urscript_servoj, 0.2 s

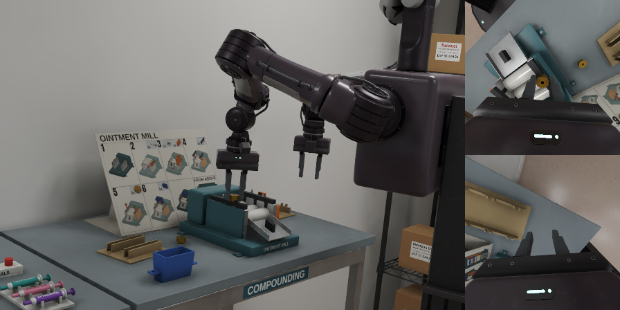R joints 125 63 -132 104 -76 12 18, 459 -359 151, 0 0 -100, -95 -32 0, 40. L joints 112 14 -118 94 -66 20 117, 487 40 141, 0 0 -100, 79 62 0, 25. Torso joints 803. Base. Camera -427 1528 549, 52 -84 -17, -84 -54 8
servoj([2.1747, 1.0917, -2.3049, 1.8110, -1.3224, 0.2105, 0.3202]) # right
rq_move(163) # right
servoj([1.9531, 0.2445, -2.0649, 1.6322, -1.1503, 0.3414, 2.0353]) # left
rq_move(197) # left
set_torso([0.803])
set_base([0.000, 0.000, 0.0000])

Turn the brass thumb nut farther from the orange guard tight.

servoj([2.1762, 1.0924, -2.3046, 1.8106, -1.3239, 0.2116, 0.3192]) # right
servoj([2.0101, 0.2152, -2.1372, 1.6464, -1.0740, 0.3895, 1.6023]) # left
rq_move(212) # left
